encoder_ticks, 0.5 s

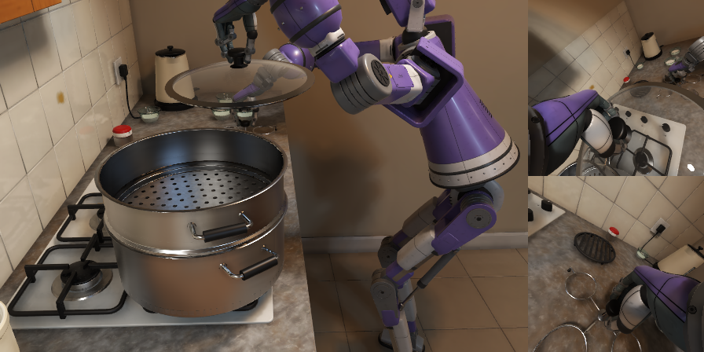R joints 106 10 -80 85 -136 86 -107, 583 67 74, 0 0 -100, 100 0 0, 31, tips 15 23 124, 24 68 126, 7 69 125, -10 40 66. L joints 147 75 -67 78 94 -107 -7, 422 463 388, 0 0 -100, -97 26 0, 25, tips 16 -24 124, 24 -67 125, 7 -62 126, -10 -43 56. Torso joints 434. Base. Camera 14 1390 621, 32 -83 -46, -94 -35 -3
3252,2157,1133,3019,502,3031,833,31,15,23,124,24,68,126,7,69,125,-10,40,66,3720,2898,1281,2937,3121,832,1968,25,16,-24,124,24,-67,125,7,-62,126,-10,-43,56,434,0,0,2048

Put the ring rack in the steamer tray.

3252,2158,1133,3021,502,3031,834,22,16,28,124,24,65,125,7,64,125,-10,40,66,3724,2894,1283,2934,3120,827,1969,10,16,-37,122,23,-61,124,6,-56,123,-10,-43,56,434,0,0,2048
